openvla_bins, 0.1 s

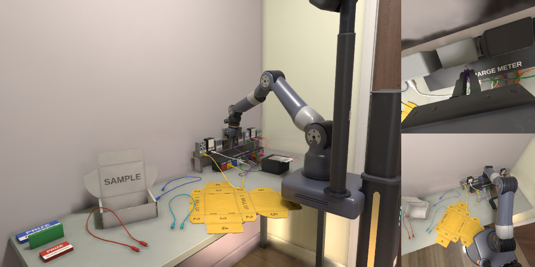R 186 79 1726, -7 95 30, 71 -17 69, 10. Base. Camera 549, -4 -98 -20

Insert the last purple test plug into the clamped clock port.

126 128 130 128 128 128 0 128 128 128
